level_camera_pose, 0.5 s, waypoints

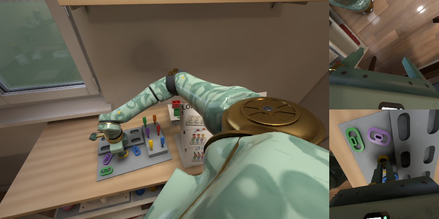R -204 575 320, -1 100 0, -30 0 95, 11. L -470 617 -275, 0 100 0, -58 0 -81, 110. Base. Head -54 43. Camera 1415, 0 68 73, 100 0 0
R449644330499600500470500595011 L383654181500600500442500419110 B500500500 E500500

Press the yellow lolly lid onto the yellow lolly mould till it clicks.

R456621340499600500471500596000
